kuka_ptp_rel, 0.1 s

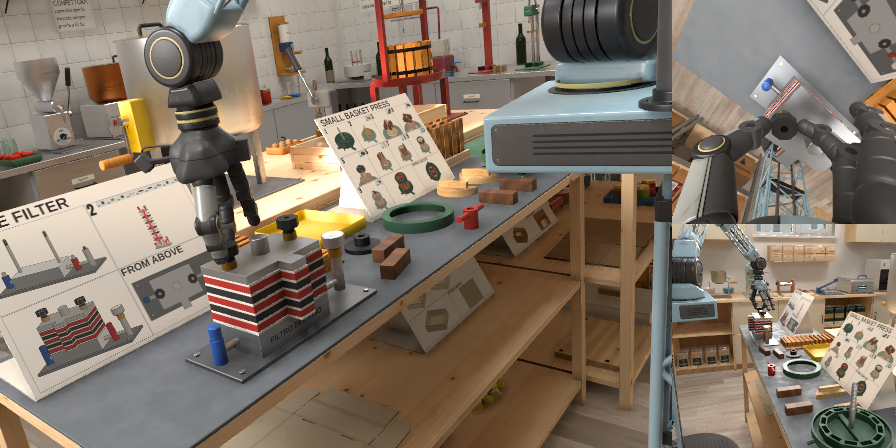R joints -70 42 -38 110 37 42 70, 529 411 191, 0 0 -100, 51 -86 0, 34, tips 0 -29 176, 30 94 176, 0 28 178, -30 107 171. Torso joints 659. Base. Camera -110 1036 472, 54 -79 -30, -84 -52 -13

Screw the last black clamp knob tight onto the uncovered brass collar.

PTP_REL {A1 1.79, A2 -0.84, A3 2.47, A4 0.10, A5 -2.46, A6 -0.96, A7 -7.85}
GRIP(42.7)
SET_thumb({thumb_x 0.0, thumb_y -2.8, thumb_z 0.0})
SET_index({index_x 0.0, index_y 7.4, index_z -4.0})
SET_middle({middle_x 0.0, middle_y 2.0, middle_z -0.1})
SET_ring({ring_x 0.0, ring_y 5.5, ring_z -3.8})
